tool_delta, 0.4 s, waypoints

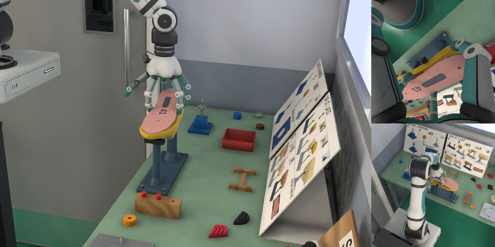R -51 458 1294, 0 100 -1, 96 0 -27, 158, tips 0 -119 127, 64 -21 147, 41 56 147, -41 60 147, -54 -21 147. Base. Camera 1521, 1 37 93, 100 -3 0

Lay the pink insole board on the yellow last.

R500500500t500500501i502500500m506509500r502494500l507513499 B500500500
